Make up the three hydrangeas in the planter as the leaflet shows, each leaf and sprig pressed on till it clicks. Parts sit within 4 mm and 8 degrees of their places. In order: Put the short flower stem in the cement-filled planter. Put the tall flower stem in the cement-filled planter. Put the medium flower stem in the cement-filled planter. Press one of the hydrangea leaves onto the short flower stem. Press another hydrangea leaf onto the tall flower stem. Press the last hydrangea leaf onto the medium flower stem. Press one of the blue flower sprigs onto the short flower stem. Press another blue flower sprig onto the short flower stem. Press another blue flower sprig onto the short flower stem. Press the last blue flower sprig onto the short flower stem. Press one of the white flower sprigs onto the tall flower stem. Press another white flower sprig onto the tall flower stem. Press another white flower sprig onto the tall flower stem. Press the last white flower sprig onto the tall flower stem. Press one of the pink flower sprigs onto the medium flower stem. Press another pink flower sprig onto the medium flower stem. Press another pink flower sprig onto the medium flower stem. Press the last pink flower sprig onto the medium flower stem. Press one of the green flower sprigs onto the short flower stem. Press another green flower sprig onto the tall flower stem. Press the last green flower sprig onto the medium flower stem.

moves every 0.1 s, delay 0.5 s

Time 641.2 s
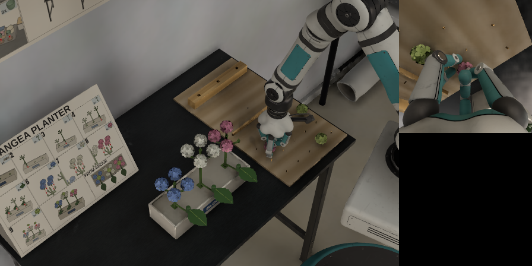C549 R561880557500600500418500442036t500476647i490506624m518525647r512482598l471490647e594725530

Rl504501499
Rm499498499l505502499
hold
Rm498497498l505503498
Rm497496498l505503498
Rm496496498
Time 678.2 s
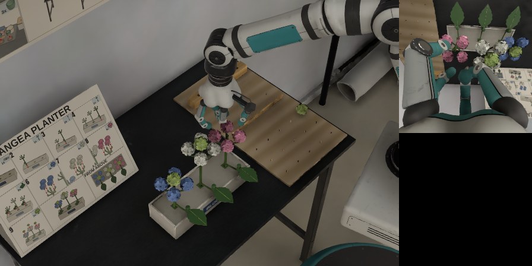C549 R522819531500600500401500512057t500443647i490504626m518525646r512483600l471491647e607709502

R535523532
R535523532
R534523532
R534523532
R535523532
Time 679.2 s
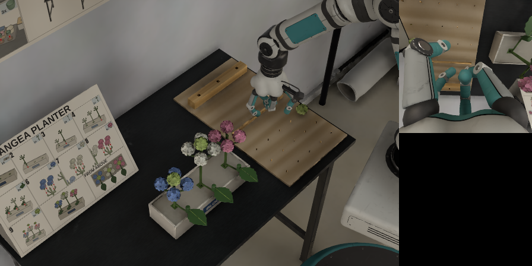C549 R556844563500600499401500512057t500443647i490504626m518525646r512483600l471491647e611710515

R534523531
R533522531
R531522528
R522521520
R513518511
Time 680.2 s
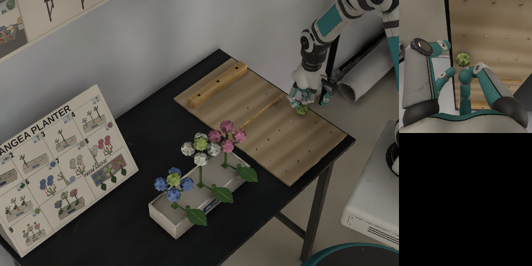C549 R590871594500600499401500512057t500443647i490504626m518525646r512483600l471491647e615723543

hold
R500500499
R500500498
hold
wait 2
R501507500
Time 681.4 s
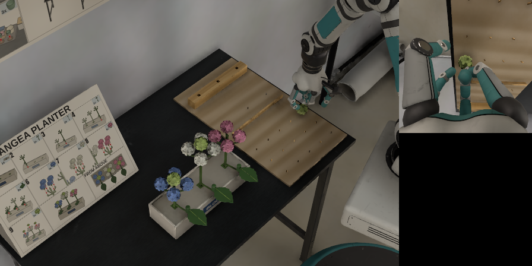C549 R590873594500600500401500513057t500443647i490504626m518525646r512483600l471491647e614725544

hold
R501499500
hold
hold
Rm498498501l503501501
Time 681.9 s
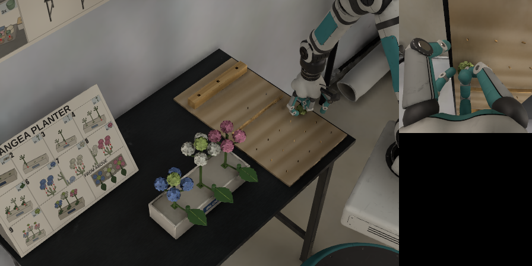C549 R590879594500600500401500513057t500443647i490504626m518525646r512483600l471491647e612729548

hold
Rm498497501
Rm499498500l504501500
Rm499498499l503501499
Rm498497498l506502498
Rl506502498
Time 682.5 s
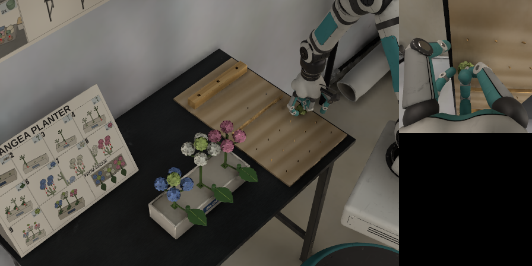C549 R590879595500600500401500513056t500443647i490504626m517524647r512483600l472491647e612729548

Rm497496498l506503498
Rm496495498
Rm495496498l505504498
hold
hold
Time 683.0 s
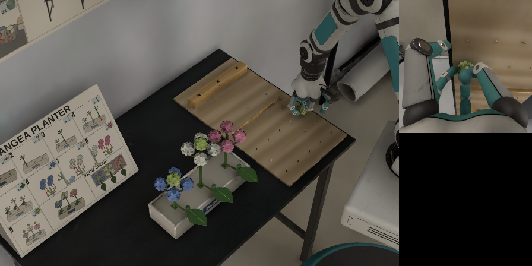C549 R590879595500600500401500513055t500443647i490504626m517522647r512483600l475492647e612729548

R500487499
R499475497
R492469490
R483470481
R474471473
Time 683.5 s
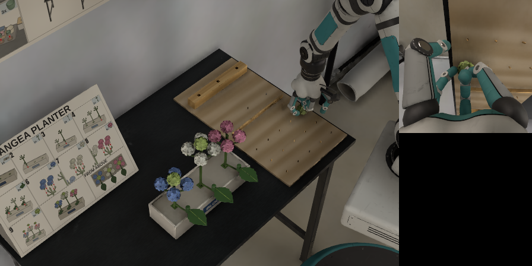C549 R590879595500600500401500513055t500443647i490504626m516522647r512483600l476492647e612729548

R469472468
R467472466
R468472465
R468473466
R468473467
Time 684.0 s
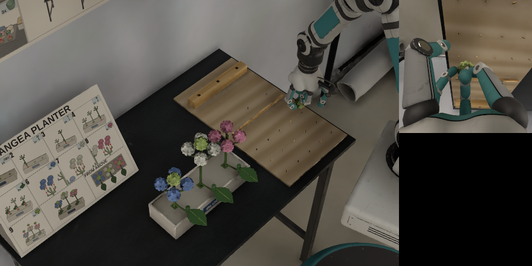C549 R585867589500600500401500513055t500443647i490504626m516522647r512483600l476492647e613721540

R467473467499499500500
R467473466
R468473466
R468473466
R468472467
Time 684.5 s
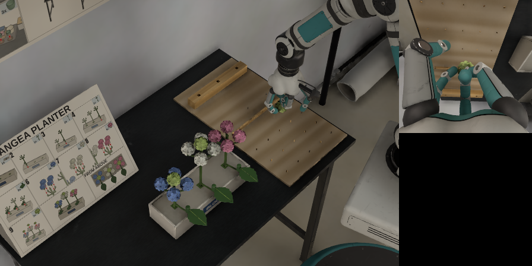C549 R565851570500600501401500513055t500443647i490504626m516522647r512483600l476492647e612712521

R468472467
R468473467
R468473467
R470474469
R473477472
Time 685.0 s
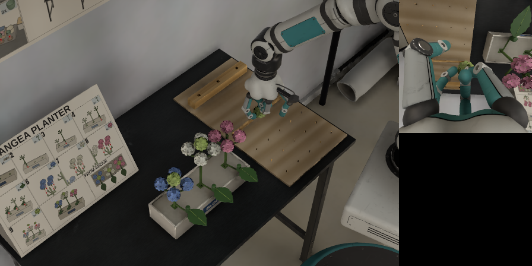C549 R548838554501600500401501512055t500443647i490504626m516522647r512483600l476492647e612709511

R481487479
R489496488
R496500495
R500500499
hold
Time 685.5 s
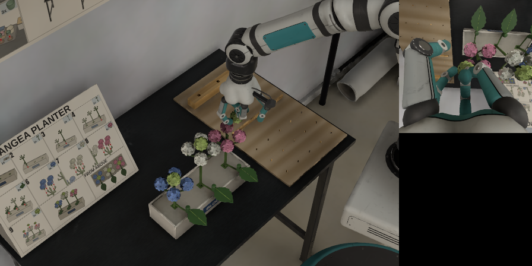C549 R531824537501600500401501512055t500443647i490504626m516522647r512483600l476492647e611708504

hold
hold
hold
R502499501
hold
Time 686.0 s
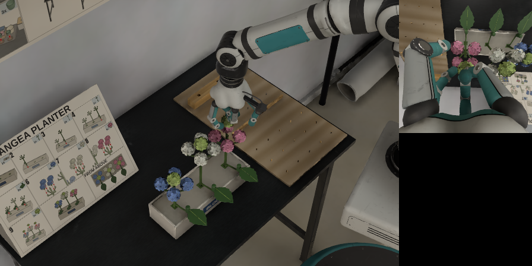C549 R526822532501600500401501512055t500443647i490504626m516522647r512483600l476492647e609708502

R502499501
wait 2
R502507501
R502516501501501501500
R501519501
R501516500
R502512500
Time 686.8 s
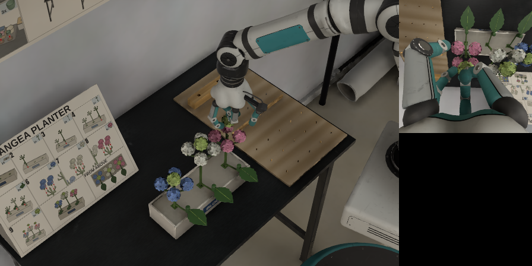C549 R526822532500600500401500512055t500443647i490504626m516522647r512483600l476492647e609708502

R502508500
R501504500
hold
hold
hold
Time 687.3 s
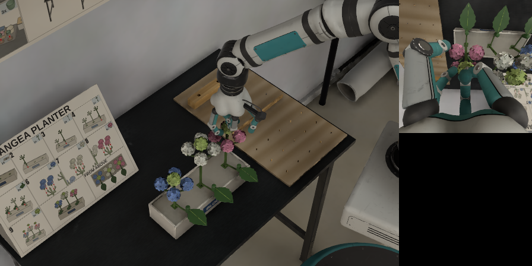C549 R526830532500600501401500513055t500443647i490504626m516522647r512483600l476492647e606710503

R500500502
R499502503
R499503502
R500504501
R502507500
R502510500
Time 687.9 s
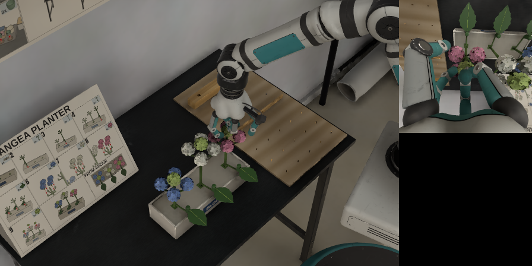C549 R526832532500600501401500513055t500443647i490504626m516522647r512483600l476492647e605710504

R503509500
Rm497497499
R503504500
R502501500
R501499500
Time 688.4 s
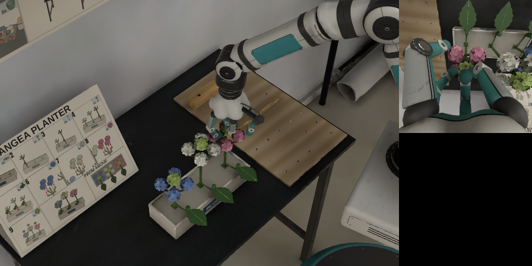C549 R525833533499600501401499513055t500443647i489504625m516522647r512483600l476492647e603711505

R500497501
R500497502
R500497503
hold
R501498501
hold
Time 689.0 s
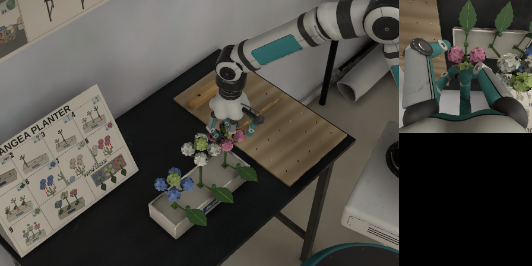C549 R525834533499600501401499513055t500443647i489504625m516522647r512482599l476492647e603711505

hold
Rm499500500l497499500
Rm499500500
Rm500499500
Rl497499500
Rm500499500
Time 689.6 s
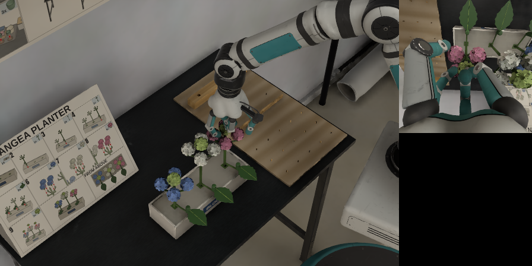C549 R524833534500600501401500513055t500443647i489504625m517522647r512483600l476492648e603711505

Rm500501500
hold
Rm501503500l500500499
Rl500500499
Rm501502499
hold
